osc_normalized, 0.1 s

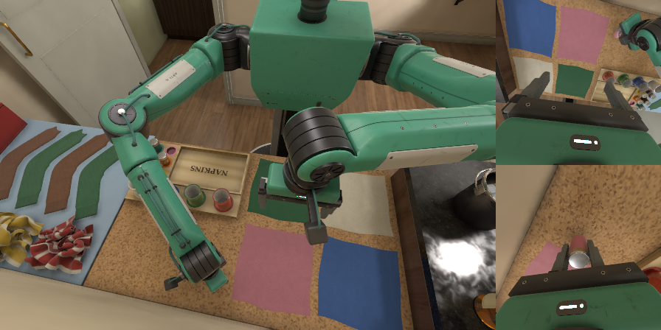R 695 -178 61, 0 0 -100, -68 -73 0, 36. L 578 4 375, 0 0 -100, 0 -100 0, 110. Base. Camera 762 -43 817, -51 -12 -85, -18 98 -3

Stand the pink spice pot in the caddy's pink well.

[-0.006, -0.001, 0.112, 0.000, 0.000, 0.000, 0.41, 0.000, 0.000, 0.000, 0.000, 0.000, 0.000, -1.00, 0.000, 0.000, 0.000]
